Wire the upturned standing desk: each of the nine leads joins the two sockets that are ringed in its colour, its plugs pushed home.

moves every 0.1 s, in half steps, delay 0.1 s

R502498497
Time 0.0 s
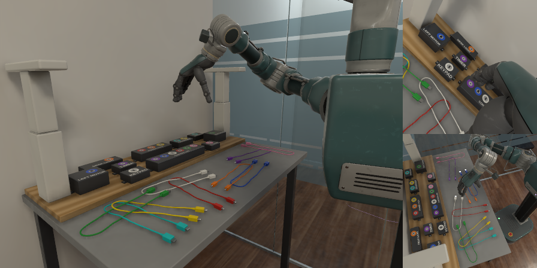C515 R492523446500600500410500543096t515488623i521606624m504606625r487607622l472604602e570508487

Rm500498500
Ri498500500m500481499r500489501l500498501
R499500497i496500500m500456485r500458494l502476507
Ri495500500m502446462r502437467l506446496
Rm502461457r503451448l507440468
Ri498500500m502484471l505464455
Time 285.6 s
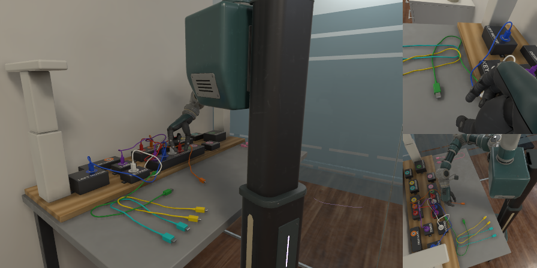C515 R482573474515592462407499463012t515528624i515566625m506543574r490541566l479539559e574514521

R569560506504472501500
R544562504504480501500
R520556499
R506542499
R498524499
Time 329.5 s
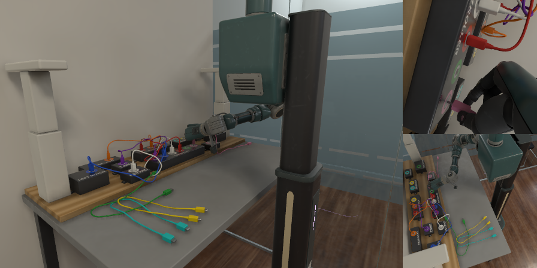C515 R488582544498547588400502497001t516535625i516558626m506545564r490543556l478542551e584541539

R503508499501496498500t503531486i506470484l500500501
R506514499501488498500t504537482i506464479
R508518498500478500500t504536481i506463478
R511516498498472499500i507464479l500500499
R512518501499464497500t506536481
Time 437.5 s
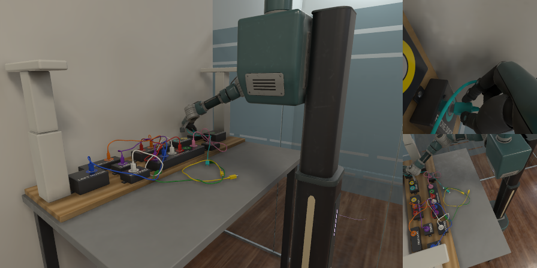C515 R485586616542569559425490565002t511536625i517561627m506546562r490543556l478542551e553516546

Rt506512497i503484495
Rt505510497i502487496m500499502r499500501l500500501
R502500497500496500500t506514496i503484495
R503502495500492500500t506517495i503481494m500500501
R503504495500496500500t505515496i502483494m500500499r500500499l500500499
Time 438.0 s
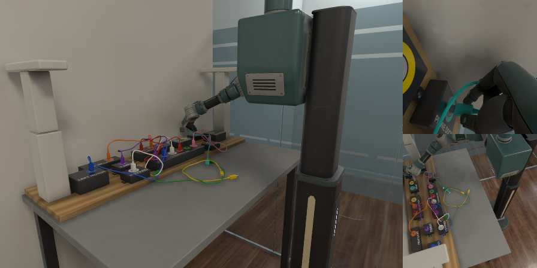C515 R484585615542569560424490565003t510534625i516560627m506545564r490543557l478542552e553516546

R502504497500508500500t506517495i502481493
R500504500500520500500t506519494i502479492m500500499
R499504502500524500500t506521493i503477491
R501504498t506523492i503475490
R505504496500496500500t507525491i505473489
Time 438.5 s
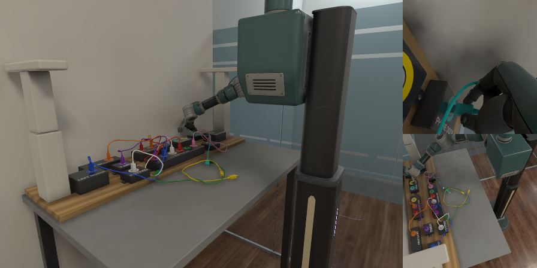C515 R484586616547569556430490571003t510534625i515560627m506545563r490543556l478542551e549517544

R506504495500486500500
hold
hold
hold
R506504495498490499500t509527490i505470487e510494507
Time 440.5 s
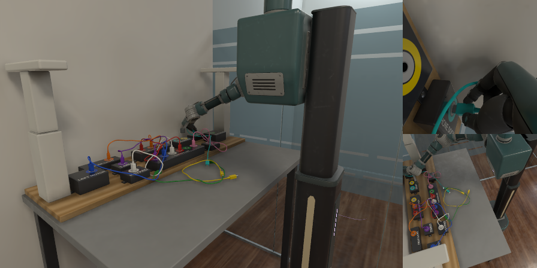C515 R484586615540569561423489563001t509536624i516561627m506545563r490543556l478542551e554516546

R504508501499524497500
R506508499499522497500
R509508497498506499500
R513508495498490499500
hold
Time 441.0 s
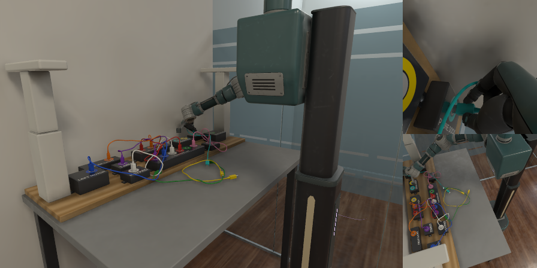C515 R484586615547568556431489571001t508536624i516561627m506545563r490543556l478542551e549518544

R511508495498496499500
hold
hold
R511510495499492497500t510534484i507461480
R513510495499486497500t510535483i508459479e521496508
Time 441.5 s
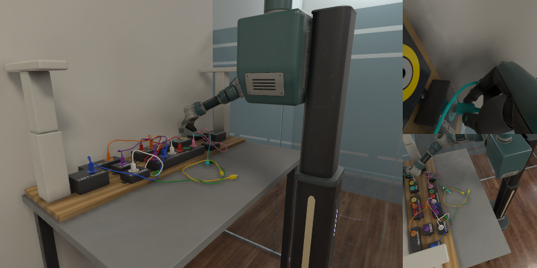C515 R484586615543569558427489567001t509537624i516561627m506545563r490543556l478542551e552517545

R514510497498496499500e505496503
R510510500498514499500i508459478
R507510500498524499500
R507512500497522498500
R511512498497506498500
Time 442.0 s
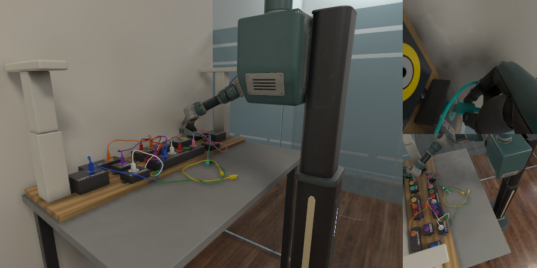C515 R485586615543568559427489567001t508537624i515561627m506545563r490543556l478542551e551517545

R513512495499492497500
R515512493499490497500
hold
hold
hold
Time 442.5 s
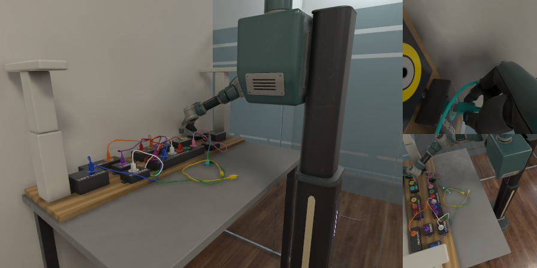C515 R485587615544568558427489568000t508538623i515563627m506545563r490543556l478542551e552517545

R512512496498494499500t511536482i509455476
R515512496498490499500t511536481
R516512499498504499500i509455475
R512514501497520498500
R509514497498514496500
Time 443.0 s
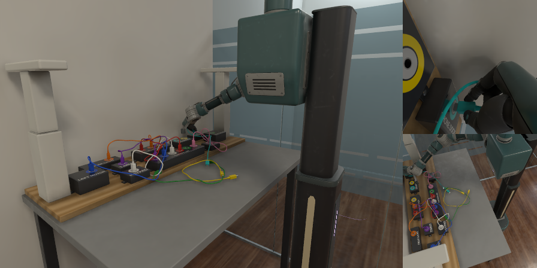C515 R485587615542568560425488566000t508541623i515565628m506545563r490543556l478542551e553517546

R511514495498498496500
R515512496
R516510499498498499500
hold
hold
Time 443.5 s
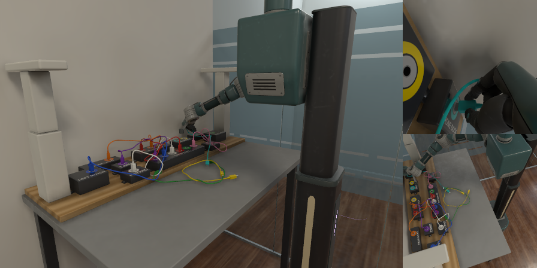C515 R485587615544569558427489568000t508543622i515566628m506545563r490543556l478542551e552517545

R516510494498496496500
R518510491498494496500
R519510494498504499500
R514510497498516499500
R511512498498512496500
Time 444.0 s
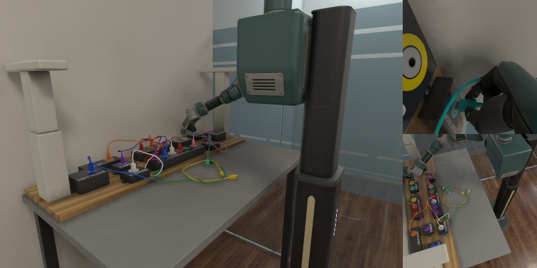C515 R486587614542569559425489566000t509545621i515569628m506545563r490543556l478542551e554517546

R513512495498500496500
hold
hold
hold
R515510496498496496500
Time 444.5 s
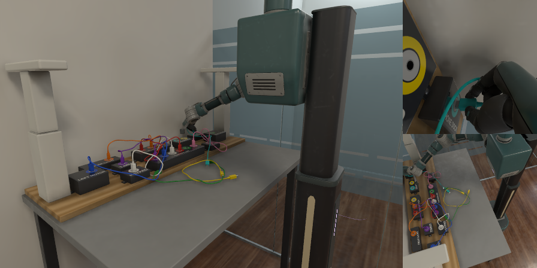C515 R486587614543569559427489567000t509546621i515570628m506545563r490543556l478542551e554517546

R516510494498494496500
R517510497498506499500
R513512499498516499500
R511512498498510496500t509527485i510446474
R512512496498500496500e498500499
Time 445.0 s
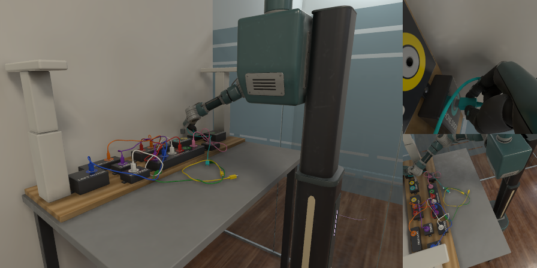C515 R486587614543569558428488568000t510547621i514571628m506545563r490543556l478542551e554517546

R515512496e503498502
R515512496497500498500
R512512496
hold
hold
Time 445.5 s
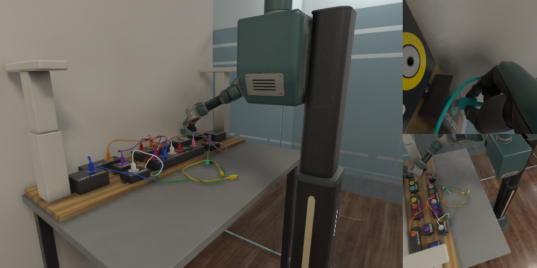C515 R486587614543569559427488567000t510547621i514571628m506545563r490543556l478542551e554516546

R515514493498498496500
R517514493498494496500
R516514494497504498500
R514514497497516498500
R511516495498510496500
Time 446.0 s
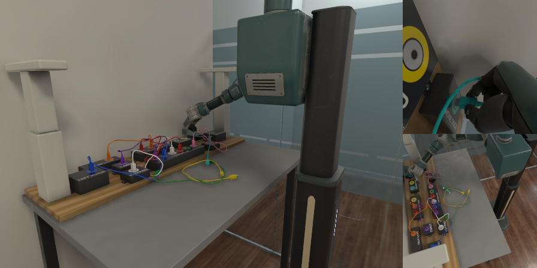C515 R487587614541568560425489565000t511548621i514572628m506545563r490543556l478542551e556516547

R513516495498500496500
hold
R513516495497500498500
hold
hold
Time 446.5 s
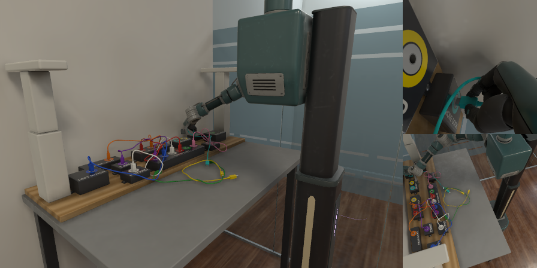C515 R487587613543568559427488567000t511548621i514572628m506545563r490543556l478542551e555517546

R507508500t508523488i510447477
R499502504t507518491i509452481r500501499
R494498505497494498500t507515493i508456484
R491494506497488498500t507514494i507460487
R494490505498490499500t507515494i506465488
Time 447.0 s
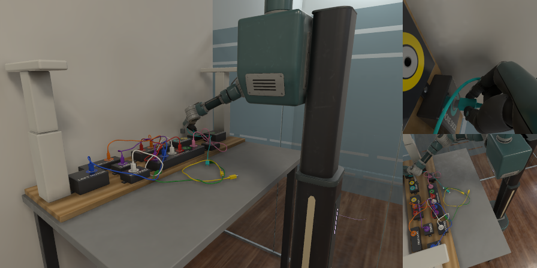C515 R486587614543569559426489566000t510543622i514568628m506545562r490543556l478542551e554517546

R496486502t507518494i505470490
Rt507519493i505473490
Rt506514496i502479493
R498496496t506510497i502484495
Ri503485496m500500501r500500501
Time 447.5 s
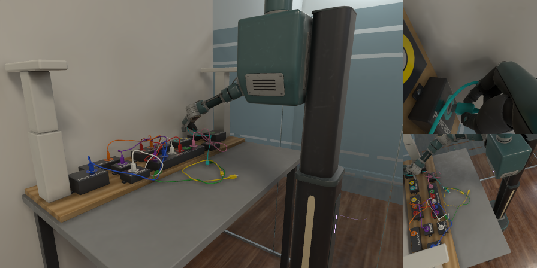C515 R485585616540569560423490563002t510535625i515561627m506545562r490543556l478542551e555515547

Rr500499501l501500501
Rm500500502r500499501
R501498496503502499500
R499498494510512500500
R498500492514522500500
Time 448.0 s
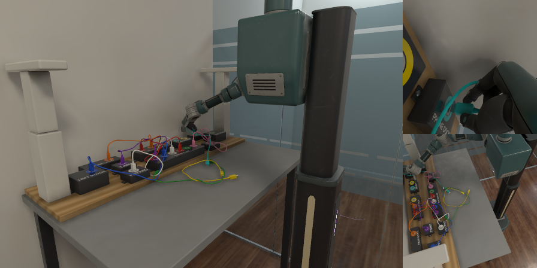C515 R485585615541568560423490563003t511535625i517561628m506544564r490542557l478541552e555515547

R497502493510518500500
R501504496506508499500
R504504498503498499500
R505506496500494500500
R504504501500502500500
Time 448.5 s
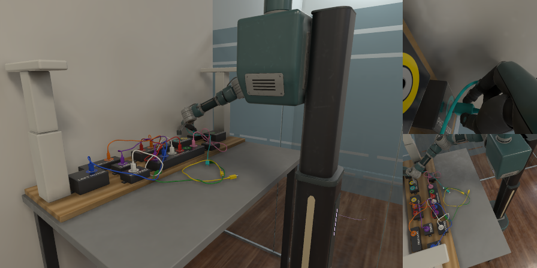C515 R484586615547564561430485570003t511535625i517561628m506544564r490542557l478541552e549518544

R505504503500510500500
R505504503500504500500t505514496i501482494m500500499r500501499
R509504504500492500500t506516496i502480494
R508504503500498500500t506517495i503479493l500500499e500496500
R503504499500508500500t507519494i504478492
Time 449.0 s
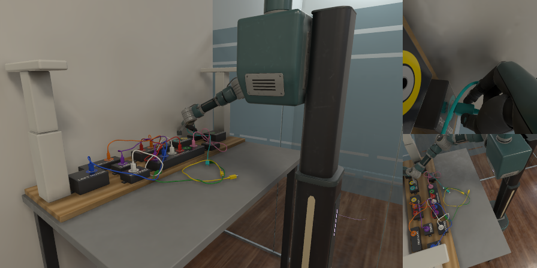C515 R485586616547564561430485570003t510534625i516560627m506544563r490543556l478541552e549519544

R499504494t506521493i503475491m500501500
R501504491498498499500t506522493i502475490
R506504492
hold
hold
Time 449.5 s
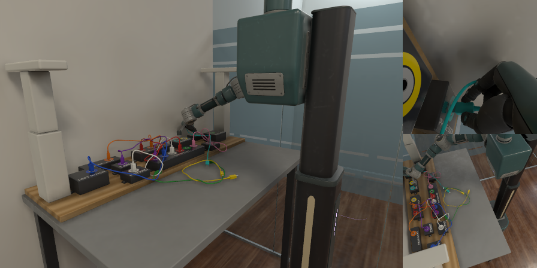C515 R485586616548564560431485571001t510536625i519561628m506545563r490543556l478541551e548518544

R503504495
hold
R507502497492500504500t506519494i501476491
R509498501485500511500
R512498504481496513500t506517494
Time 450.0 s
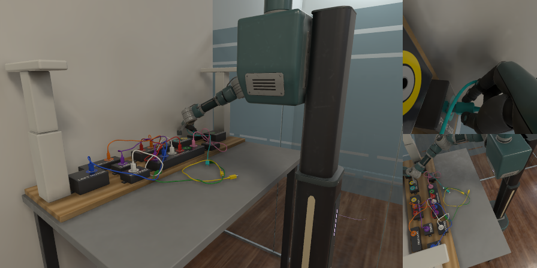C515 R485586615547566559431485571002t510537625i518561628m506545563r490543556l478541551e549518544

R512498504478494514500i501477492
R510498502478502514500
R508500503481510513500t505517495
R504502498487504508500
R501504491493494503500
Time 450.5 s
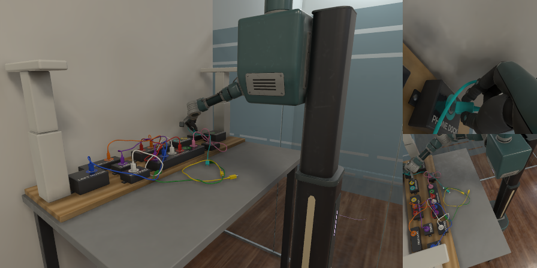C515 R486585617537580547433488573002t511537625i519562628m506545563r490543556l478541551e555515547

R499504487497498501500
R498504489500508500500i500477492
R500506490500506500500
R501506491498498499500
hold
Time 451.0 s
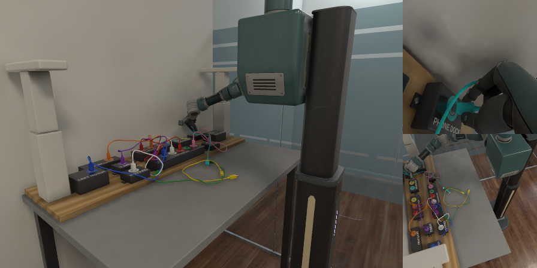C515 R485586616536582545434488575002t510537625i517562628m506545563r490543556l478541551e555515547

hold
R502502494t506518494i502475491
R502498494t507519494
R501494496i505474491
R501492496
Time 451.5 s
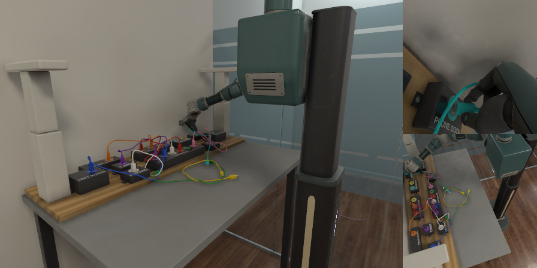C515 R485586616536582545433489573002t510536625i515562628m506545563r490543556l478541551e556515547

Rt506518494i504477492
Rt506514496i503482495m500500499
Rt505512497i502484496m500499500
Rm500500501r500500501l501500501
Rt505514496i503483495
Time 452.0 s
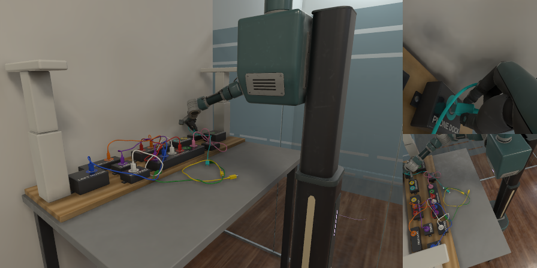C515 R485585616536582544433490574003t511534625i515561628m506545562r490543556l478541551e556515547

R500498500500498500500m500500501
R499498502500494500500
R499500502500492500500
R503502499502494501500
R503504499502502501500
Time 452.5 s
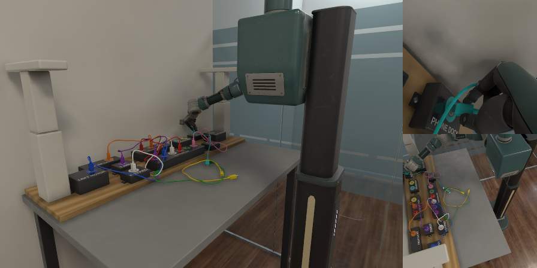C515 R485585616535582546431490571003t511534625i516560628m506545564r490543557l479541552e557515548

R501504498500510500500
R499504497500506500500t505516496i502482495
R501506496500496500500t505517495i502480494
Rt506519495i503479493m500500499r500500499
R503504495t507521494i504478493l500500499
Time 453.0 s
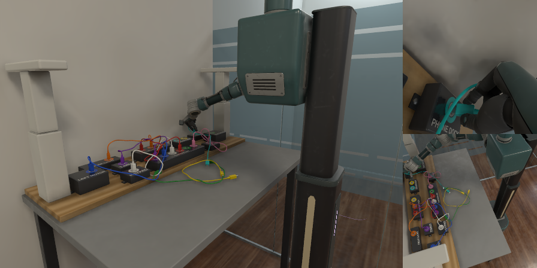C515 R485585617535582546432489572003t510534625i515559627m506545564r490543557l479541552e556515547

Rt507523493i504476492
Rt507523493i503475491
hold
Rt507523493
hold
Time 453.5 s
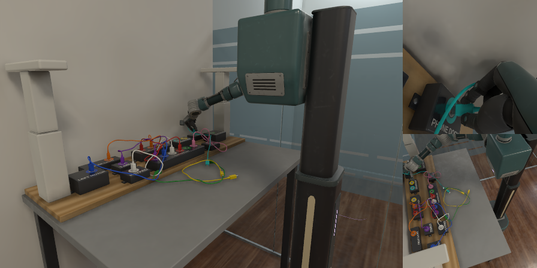C515 R485585617534582546431489571002t509535625i520558628m506545563r490543556l478541551e557515547

R503504495
R503504495498508499500e481498496
R501502496498518499500
R501502496498524499500
R502502494499526497500
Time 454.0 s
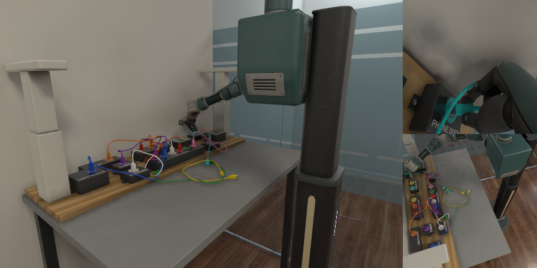C515 R485585617537582544435489575001t508536625i520559628m506545563r490543556l478541551e554515547

R502504494501526498500
R502504494500524500500
R505504493498508499500
R505504493498494499500
R507504493500490500500
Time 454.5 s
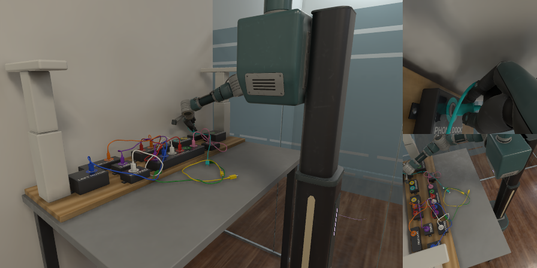C515 R484586617544582537449489585001t508536625i520559628m506545563r490543556l478541551e546516543

hold
R505504493498500499500
hold
hold
R503500495498492499500
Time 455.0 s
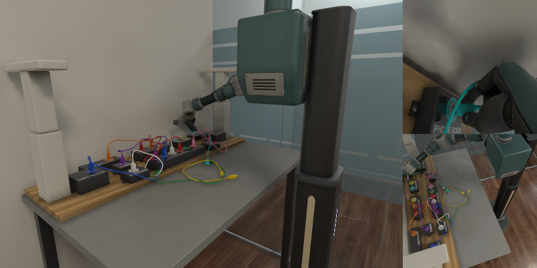C515 R484586617542582539446489583000t508537625i520559628m506545563r490543556l478541551e548516544

R505494493498484499500
R506488495498482499500t508519494i499477492
R505482493500482500500t508517495i499480493
R506470492500482500500t509513497i501484495
R508466491500484500500t508513497i502486496m500500501r500500501l500500501
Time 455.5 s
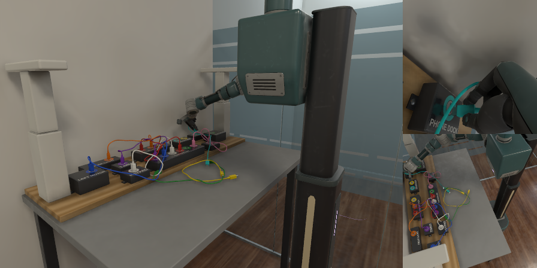C515 R485584616538582543436489576002t507534625i515559627m506544563r490543556l478541551e554514547

R506474495t508513497m500500502r500499502l501500502
Rm500500503
Rl501499502
hold
hold
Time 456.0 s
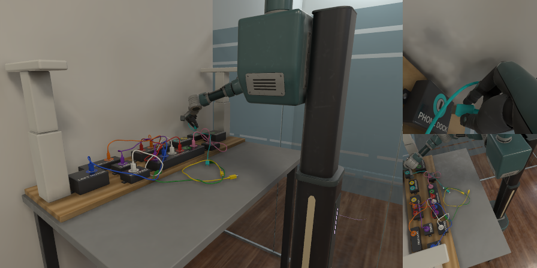C515 R486579616535582546431490571003t510533626i515559627m507544565r490542558l479541553e560512549

hold
R502484497
R502472497
R510466492497500505500
R524470487492500509500e537476513
R546476479485500514500
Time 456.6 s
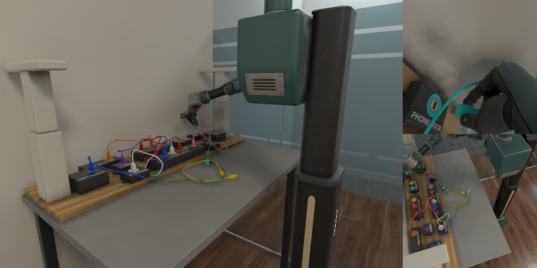C515 R487575615534583545431489571003t510533626i515559627m507544565r490542558l479540553e562510550

R565484470477502518500
R584490463473504525500t505515496i502484495
R592494459472504527500t505517496i503483495l500501499
R600500458472506529500t505518495i503481494m500500499r499501499
R603502457472508529500t505519495i503480494m500500498r499501498l500501498
